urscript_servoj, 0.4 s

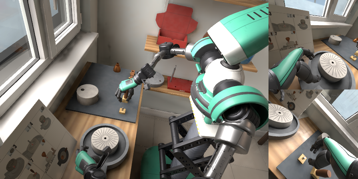R joints 58 48 -70 125 33 -79 63, 444 -87 119, 1 0 -100, 99 17 1, 24, tips 15 27 124, 24 67 125, 6 66 125, -10 40 66, -21 39 59. L joints 41 53 -38 72 113 -60 -15, 542 258 103, -23 -67 -71, -94 34 -1, 65, tips 15 -6 124, 24 -87 125, 7 -86 125, -10 -40 66, -21 -39 59. Torso joints 289. Base. Camera 454 682 849, -6 -76 -64, -99 -5 14
servoj([1.0127, 0.8435, -1.2240, 2.1865, 0.5718, -1.3723, 1.0980]) # right
rq_move(191) # right
set_thumb([0.015, 0.027, 0.124]) # right
set_index([0.024, 0.067, 0.125]) # right
set_middle([0.006, 0.066, 0.125]) # right
set_ring([-0.010, 0.040, 0.066]) # right
set_little([-0.021, 0.039, 0.059]) # right
servoj([0.7158, 0.9166, -0.6549, 1.2522, 1.9809, -1.0534, -0.2635]) # left
rq_move(82) # left
set_thumb([0.015, -0.006, 0.124]) # left
set_index([0.024, -0.087, 0.125]) # left
set_middle([0.007, -0.086, 0.125]) # left
set_ring([-0.010, -0.040, 0.066]) # left
set_little([-0.021, -0.039, 0.059]) # left
set_torso([0.289])
set_base([0.000, 0.000, 0.0000])

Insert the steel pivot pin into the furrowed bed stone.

servoj([0.9689, 0.8379, -1.2510, 2.1568, 0.5121, -1.3284, 1.1090]) # right
rq_move(213) # right
set_thumb([0.015, 0.032, 0.124]) # right
set_index([0.024, 0.063, 0.125]) # right
set_middle([0.006, 0.062, 0.125]) # right
set_little([-0.021, 0.039, 0.060]) # right
servoj([0.7164, 0.9152, -0.6556, 1.2522, 1.9796, -1.0525, -0.2629]) # left
set_index([0.024, -0.086, 0.125]) # left
set_middle([0.007, -0.087, 0.125]) # left
set_little([-0.021, -0.039, 0.060]) # left
set_base([0.000, 0.000, 0.0001])
